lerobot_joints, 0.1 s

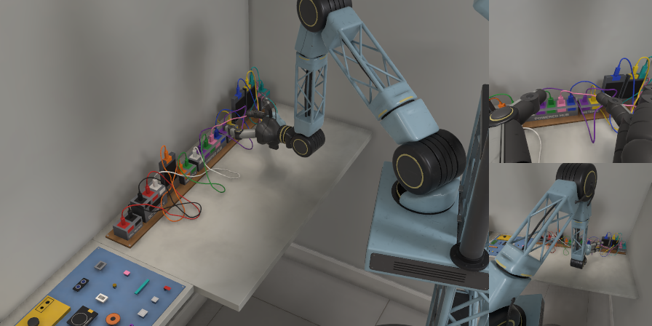R joints 41 55 1 126 -17 -82 93, 669 -409 979, 91 -39 -15, -41 -91 -6, 93, tips 0 -57 176, 30 125 157, 0 59 178, -30 125 157. Torso joints 590. Base. Camera 122 1434 2290, 22 -76 -61, -96 -27 -2
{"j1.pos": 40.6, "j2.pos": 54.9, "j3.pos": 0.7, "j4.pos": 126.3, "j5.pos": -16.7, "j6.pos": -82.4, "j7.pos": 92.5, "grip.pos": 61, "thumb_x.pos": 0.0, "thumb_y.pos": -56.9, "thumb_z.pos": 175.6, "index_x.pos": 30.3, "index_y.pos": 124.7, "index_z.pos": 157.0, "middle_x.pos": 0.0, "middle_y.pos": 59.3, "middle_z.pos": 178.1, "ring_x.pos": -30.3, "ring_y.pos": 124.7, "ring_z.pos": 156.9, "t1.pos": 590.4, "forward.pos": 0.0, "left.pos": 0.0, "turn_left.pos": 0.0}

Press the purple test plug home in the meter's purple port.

{"j1.pos": 41.4, "j2.pos": 48.9, "j3.pos": 2.4, "j4.pos": 126.6, "j5.pos": -14.9, "j6.pos": -68.3, "j7.pos": 98.5, "grip.pos": 52, "thumb_x.pos": 0.0, "thumb_y.pos": -52.9, "thumb_z.pos": 175.6, "index_x.pos": 30.3, "index_y.pos": 124.8, "index_z.pos": 157.1, "middle_x.pos": 0.0, "middle_y.pos": 47.7, "middle_z.pos": 177.6, "ring_x.pos": -30.3, "ring_y.pos": 125.3, "ring_z.pos": 156.2, "t1.pos": 590.4, "forward.pos": 0.1, "left.pos": 0.0, "turn_left.pos": 0.0}
